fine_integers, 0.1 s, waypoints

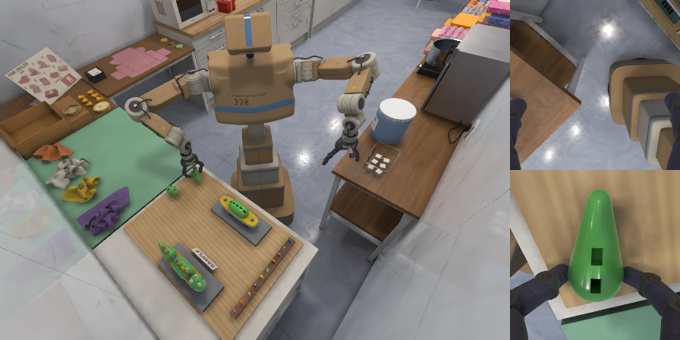R 256 -369 842, 1 0 -100, 44 -90 0, 45, tips 0 -31 145, 0 31 146. L 431 358 1042, 0 0 -100, 0 -100 0, 126, tips 0 75 146, 0 -74 147. Base. Camera 1115 -28 1915, -62 0 -79, 8 99 -7
25632,-36933,84178,30594,7134,109,4496,0,-3057,14528,0,3099,14623,43064,35787,104212,31414,-3,-32,12610,0,7456,14602,0,-7407,14654,0,0,0

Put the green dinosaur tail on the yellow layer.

28355,-35433,86398,31102,4440,95,3074,0,-252,13548,0,-910,12924,43104,35816,104131,31407,-3,-16,12610,0,7458,14600,0,-7410,14652,3,2,1
